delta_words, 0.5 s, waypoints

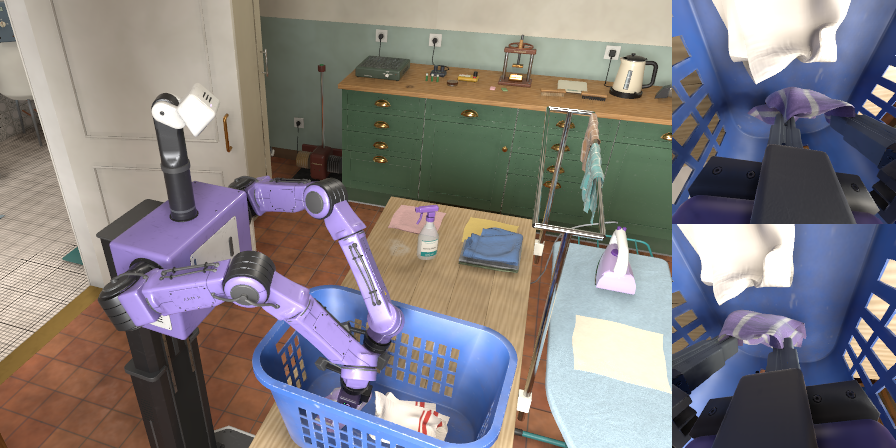R 19 1133 960, -13 95 28, -30 24 -93, 2. L 55 1133 1038, -30 95 -8, -52 -24 -82, 3. Base. Camera 2032, 0 53 85, 100 1 0

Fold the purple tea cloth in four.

R left 7 up 20 away 3 tipright 1 close 1 L left 6 up 20 away 3 ccw 1 tipright 1 close 1 B500500500
